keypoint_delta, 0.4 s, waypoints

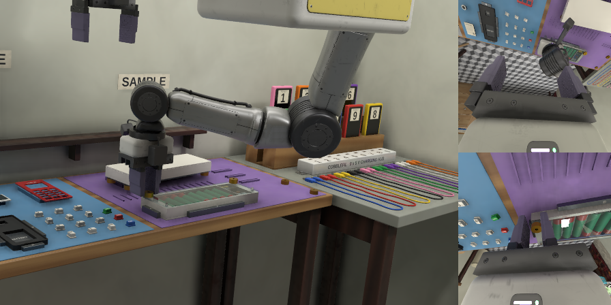R -136 363 1223, 0 100 1, 74 -1 67, 23. L -225 72 1204, 0 100 0, 68 0 73, 94. Base. Camera 405, 2 22 98, 100 -9 0

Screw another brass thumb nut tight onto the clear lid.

R514500497502500500495500495 L500500498501501501501501501 B500500500
